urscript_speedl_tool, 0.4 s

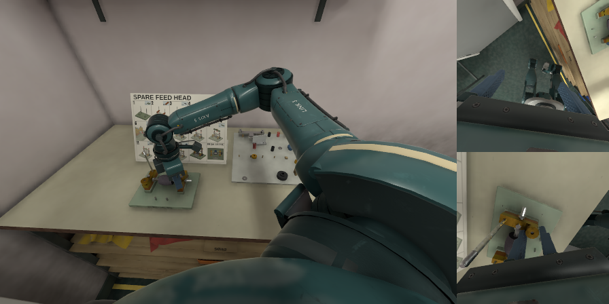R -175 412 334, -1 100 0, 52 0 -86, 27. L -316 166 1, 0 100 0, 74 0 67, 110. Base. Head -42 40. Camera 1331, 0 64 77, 100 0 0

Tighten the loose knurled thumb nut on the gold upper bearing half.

speedl(in_tool([0.004, 0.006, 0.000, -0.01, 0.00, -1.94]), a=5) # right
rq_move(163) # right
speedl(in_tool([0.000, 0.000, 0.000, 0.00, 0.00, 0.00]), a=5) # left
rq_move(0) # left
set_base([0.000, 0.000, 0.000])
set_head([0.00, 0.00])
